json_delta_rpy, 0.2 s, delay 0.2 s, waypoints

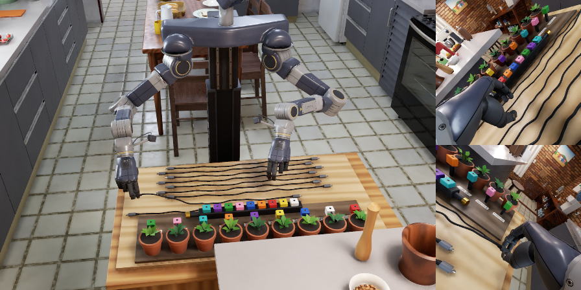R 578 -391 88, 6 5 -100, 100 6 6, 7, tips 15 36 124, 23 58 125, 6 58 125, -10 41 57, -22 42 51. L 537 116 102, 3 -4 -100, -94 34 -4, 26, tips 15 -26 124, 24 -67 125, 6 -67 125, -10 -40 66, -22 -39 59. Base. Camera 1816 -194 1125, -82 7 -56, 9 100 -2

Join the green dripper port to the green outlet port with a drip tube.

{"right": {"position": {"x": -5.2, "y": 51.7, "z": 81.6}, "rotation": {"roll": 5.2, "pitch": -8.6, "yaw": 5.0}, "grip": 0.00, "thumb": {"thumb_x": 1.9, "thumb_y": 17.0, "thumb_z": -6.6}, "index": {"index_x": -1.1, "index_y": -8.4, "index_z": -2.1}, "middle": {"middle_x": -0.1, "middle_y": -7.3, "middle_z": -2.8}, "ring": {"ring_x": 0.1, "ring_y": 2.1, "ring_z": -1.2}, "little": {"little_x": 0.7, "little_y": -0.9, "little_z": 1.0}}, "left": {"position": {"x": -0.2, "y": -0.2, "z": 0.3}, "thumb": {"thumb_x": 0.2, "thumb_y": -0.2, "thumb_z": 0.3}, "index": {"index_x": 0.0, "index_y": -0.2, "index_z": 0.0}, "middle": {"middle_x": 0.0, "middle_y": -0.2, "middle_z": 0.1}, "ring": {"ring_x": 0.3, "ring_y": -0.1, "ring_z": 0.5}, "little": {"little_x": 0.2, "little_y": 0.0, "little_z": 0.0}}, "base": {"forward": 0.1, "left": 0.4, "turn_left": 0.0}}
